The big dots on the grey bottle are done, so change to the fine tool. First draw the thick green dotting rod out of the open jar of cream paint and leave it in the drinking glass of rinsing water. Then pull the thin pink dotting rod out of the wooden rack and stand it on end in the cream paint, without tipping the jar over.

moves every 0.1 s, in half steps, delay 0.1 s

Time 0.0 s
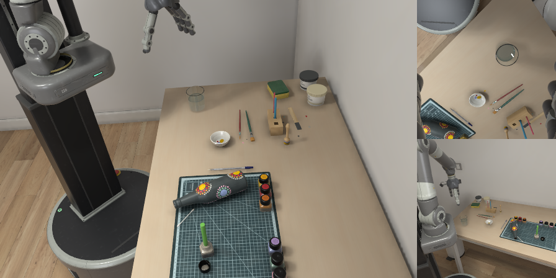C540 R448641555500600500571500570152t500408676i530590678m500590678r470590678e368521528

hold
Ri500503499r500503499
Ri500513494r500513494
Ri500520490r500520490
Ri500528482r500528482
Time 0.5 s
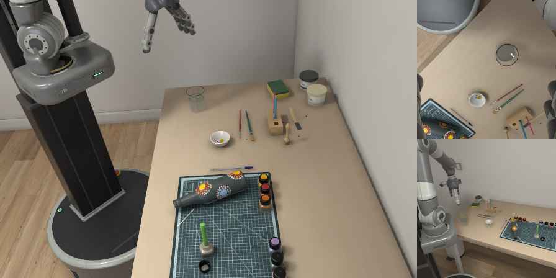C540 R448641555500600500571500570152t500408676i530594677m500590678r470594677e368521528

Ri500522485r500522485
Ri500515489r500515489
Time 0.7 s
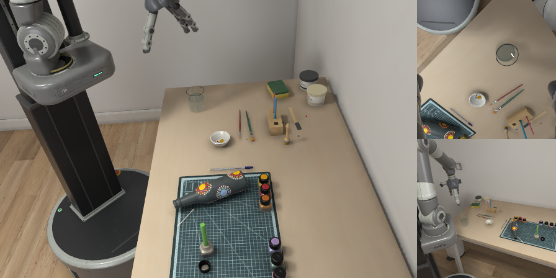C540 R448641555500600500571500570152t500408676i530609669m500590678r470609669e368521528

Ri500507494r500507494
hold
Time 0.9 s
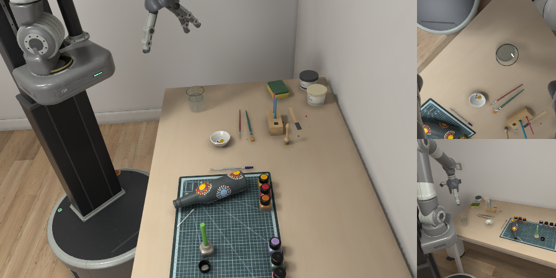C540 R448641555500600500571500570152t500407676i530622659m500590678r470622659e368521528

Rt500501500i500501499m500499500r500501499
R502502489t500509500m500491500
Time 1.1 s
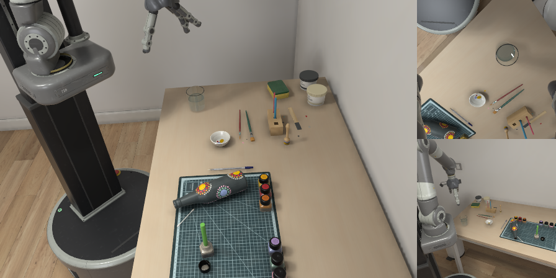C540 R448641555500600500571500570152t500407676i530622660m500590678r470622660e368521528

R504504470t500512500m500488500
R510510444t500511500m500489500
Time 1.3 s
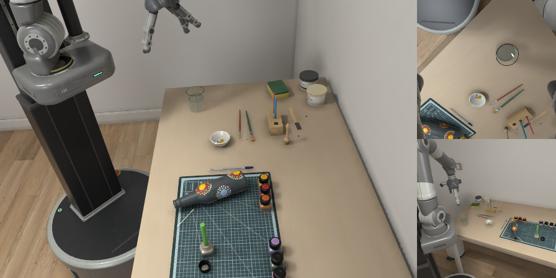C540 R448641554500600500571500570152t500410676i530622660m500587679r470622660e368521528

R514514419t500509499m500490499
R516516405t500508499m500489499
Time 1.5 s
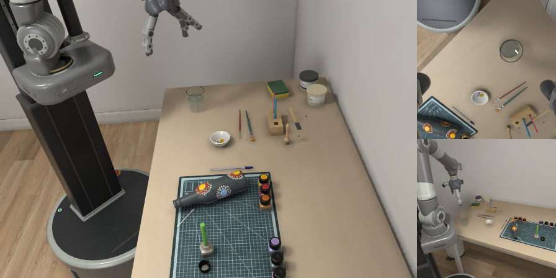C540 R449642546500600500571500570135t500419676i530623659m500577679r470623659e368521526

R516518398t500507500m500489500
R517518395t500506500m500488500
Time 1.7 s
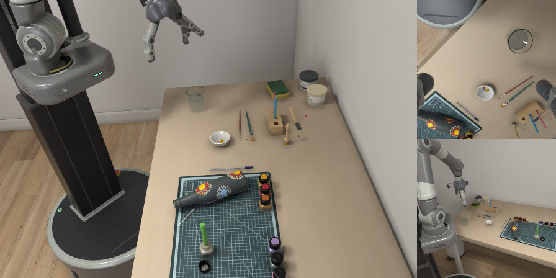C540 R451644536500600501571500570123t500424676i530623659m500570678r470623659e370521525

R518518394t500507500m500488500
R518518394t500508500m500488500
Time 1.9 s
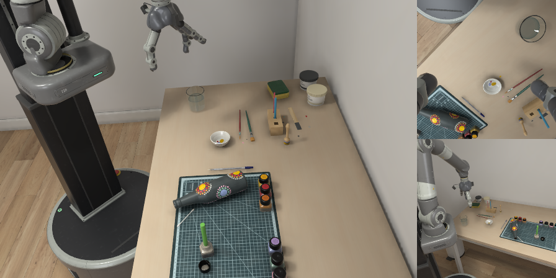C540 R453646527500600501571500570116t500426676i530623659m500566678r470623659e371521524

R518518394t500508500m500488500
R518518394t500509499m500488500
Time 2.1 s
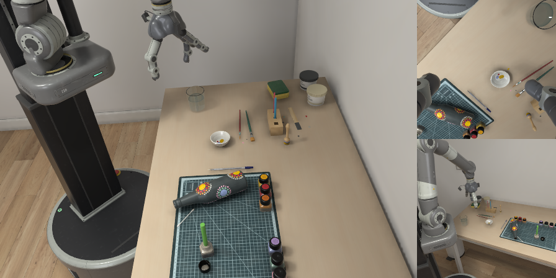C540 R455648512500600501571499570102t500431676i530623659m500556678r470623659e376522520

R517518395t500509500m500488500
R517518395t500509500m500488500
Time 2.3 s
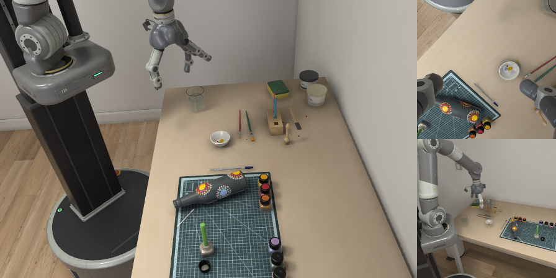C540 R457650501500600501571500570090t500436676i530623659m500549678r470623659e381524517

R518518394t500510500m500488500
R518518394t500510500m500488500
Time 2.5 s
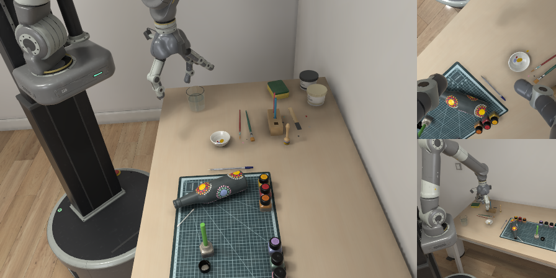C540 R459652492500600501571500570081t500439676i530623659m500544678r470623659e383524515

R518518394t500510500m500488500
R517518395t500511500m500488500
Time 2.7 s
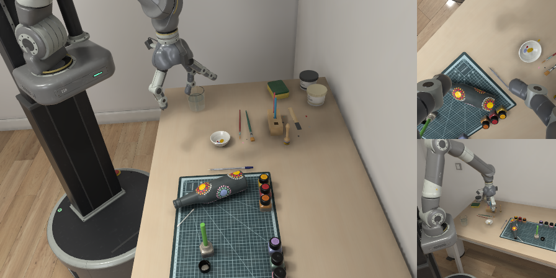C540 R461654480500600501571500570069t500445676i530623659m500537678r470623659e388526511

R517518395t500512500m500489500
R518518397t500512500m500495500
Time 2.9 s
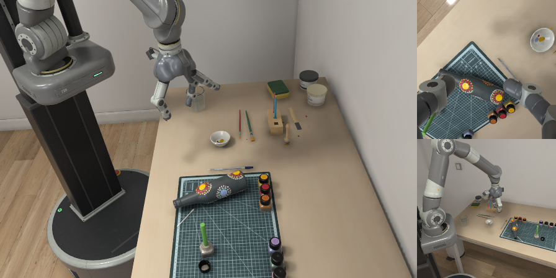C540 R463656468500600501571500570056t500450676i530623659m500530678r470623659e392529506

R518518397t500512500m500496500e541534454
R518518394t500512500e540536452
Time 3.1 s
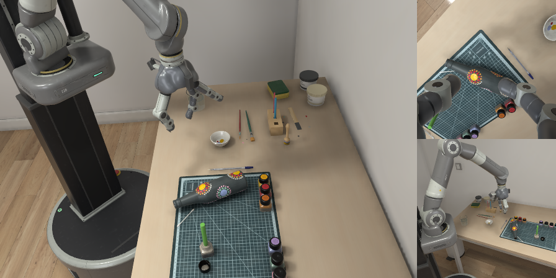C540 R465658457500600501571500570044t500457676i530623659m500524678r470623659e397533500

R518518394t500513500
R518518394t500505500m500499500
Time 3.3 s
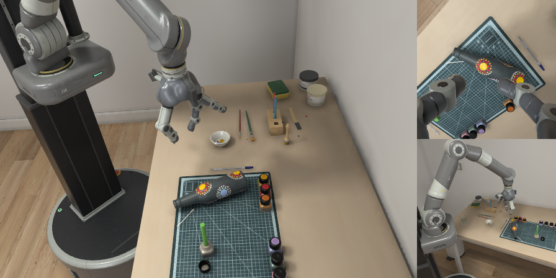C540 R467660445500600501571500570037t500464676i530623659m500523678r470623659e401537495

R517518395t500507498i500500499m500488496r500500499
R517518395t500504500i500502498m500499500r500502498
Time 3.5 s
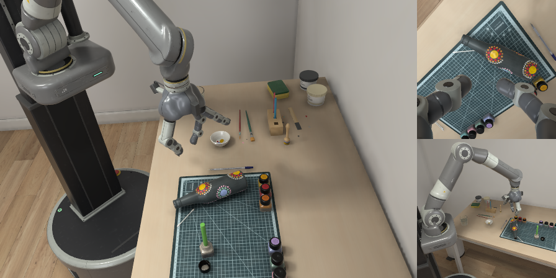C540 R469663431500600501571500570029t500470676i530623659m500523678r470623659e407545485

R517520395t500508498i500501499m500491497r500501499
R518526397t500515495i500499500m500484493r500499500
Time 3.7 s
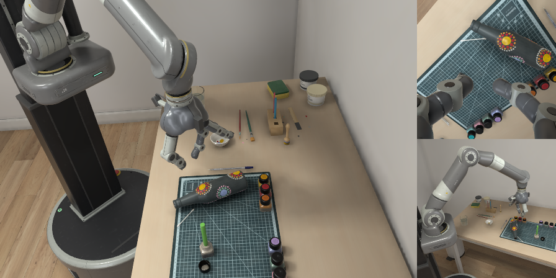C540 R471664422500600501571500570021t500472675i530620661m500517676r470620661e408548482

R519534398t500502500i500504496m500501500r500504496
R516544408m500510503
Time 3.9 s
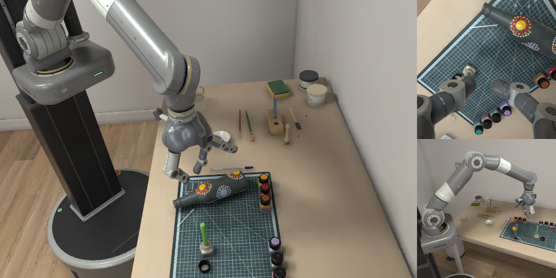C540 R473668408500600501571500570006t500480673i530618663m500509673r470618663e412560471

R513556422t500494503i500509492r500509492
R511556446499498498500
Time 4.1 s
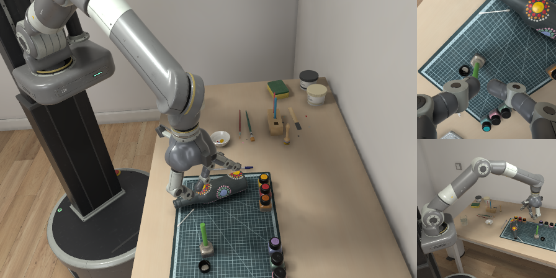C540 R474671400499600501571500570012t500479674i530619662m500514675r470619662e414564467

R506548474i500505496m500503501r500505496
R501530492i500503497r500503497
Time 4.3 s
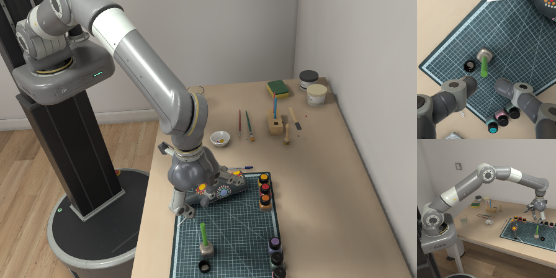C540 R476679393499600501570500571023t500476676i530623658m500522678r470623658e416575461

Ri500501499r500501499
hold
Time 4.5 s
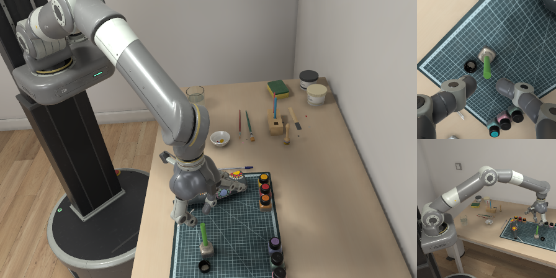C540 R476682392500600501570500571024t500475676i530624657m500522678r470624657e416575461

hold
R501502502
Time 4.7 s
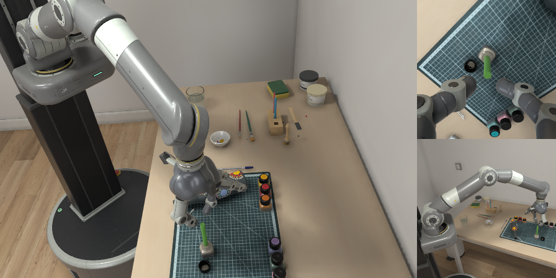C540 R476682392500600500570500571024t500475676i530625657m500522678r470625657e416575461

R503516500
R504530499
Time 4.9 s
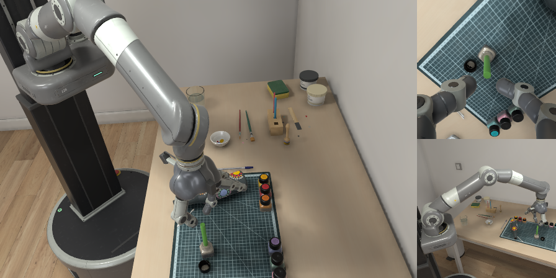C540 R476682392500600500570500571024t500475676i530625657m500522678r470625657e416576461

R504540499
R503544500
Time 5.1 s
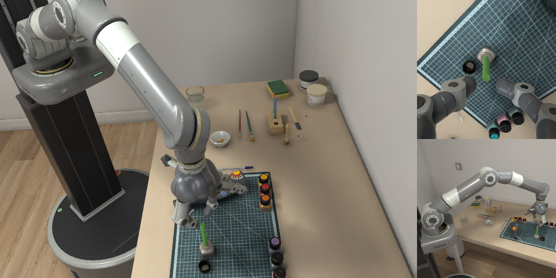C540 R476685392500600500570500571024t500475676i530625657m500522678r470625657e417577461

R500538500
R500526500
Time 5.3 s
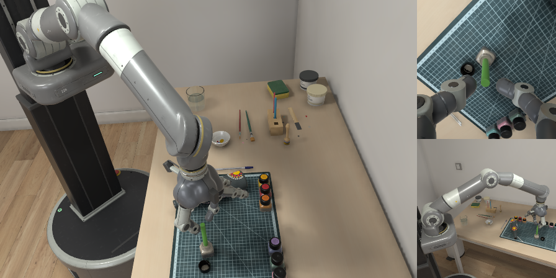C540 R477691392500600501570500571024t500475676i530625657m500522678r470625657e418581459

R500514500
hold
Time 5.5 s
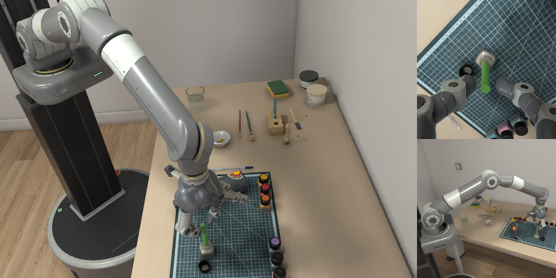C540 R477693392500600500570500571024t500475676i530625657m500522678r470625657e418582459

hold
hold
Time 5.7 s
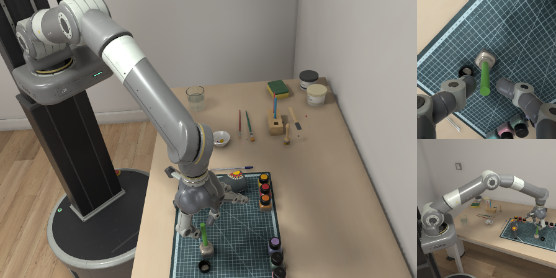C540 R477694392500600500570500571024t500475676i530625657m500522678r470625657e418582459

Rt500505500m500495500
hold
Rt500505500m500495500
